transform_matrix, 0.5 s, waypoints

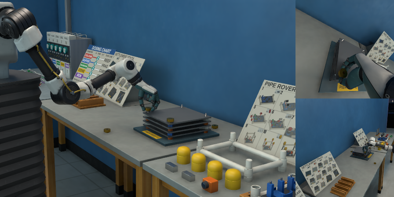R 550 -370 113, 0 0 -100, 77 -64 0, 24, tips 15 25 125, 24 65 126, 6 64 126, -10 43 56, -22 42 51. Base. Camera -978 -1677 615, 74 63 -22, 65 -76 0
matrix: 0.642 0.767 0.001 0.550 0.767 -0.642 0.000 -0.370 0.001 0.001 -1.000 0.113; gripper: 0.024; thumb: 0.015 0.025 0.125; index: 0.024 0.065 0.126; middle: 0.006 0.064 0.126; ring: -0.010 0.043 0.056; little: -0.022 0.042 0.051
base: 0.000 0.000 0.000

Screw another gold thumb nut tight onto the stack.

matrix: 0.843 0.538 0.001 0.550 0.538 -0.843 0.001 -0.370 0.001 0.000 -1.000 0.108; gripper: 0.010; thumb: 0.016 0.041 0.121; index: 0.023 0.057 0.123; middle: 0.005 0.057 0.122; little: -0.021 0.041 0.051
